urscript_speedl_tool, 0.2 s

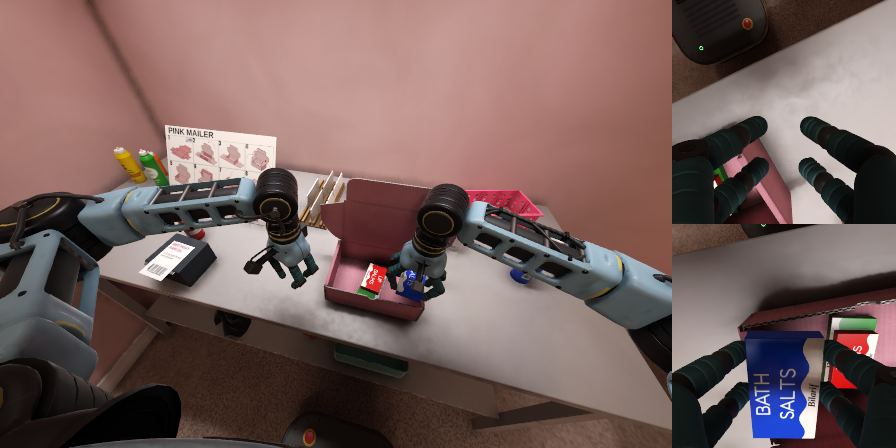R 172 457 266, 1 100 -1, -91 1 41, 51, tips 19 -33 131, 19 34 131, -19 34 131, -19 -34 131. L -95 438 282, -1 100 0, -78 -1 63, 23, tips 19 20 131, 19 -20 131, -19 -20 131, -19 20 131. Base. Head 14 45. Camera 572, 0 71 71, 100 0 0

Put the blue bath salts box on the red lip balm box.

speedl(in_tool([-0.046, 0.194, 0.035, -0.02, 0.02, 0.05]), a=5) # right
rq_move(173) # right
set_thumb([0.000, 0.000, 0.000]) # right
set_index([0.000, 0.000, 0.000]) # right
set_middle([0.000, 0.000, 0.000]) # right
set_ring([0.000, 0.000, 0.000]) # right
speedl(in_tool([0.002, 0.000, 0.000, 0.00, 0.00, 0.00]), a=5) # left
rq_move(201) # left
set_thumb([0.000, 0.000, 0.000]) # left
set_index([0.000, 0.000, 0.000]) # left
set_middle([0.000, 0.000, 0.000]) # left
set_ring([0.000, 0.000, 0.000]) # left
set_base([0.000, 0.000, 0.00])
set_head([0.00, 0.00])
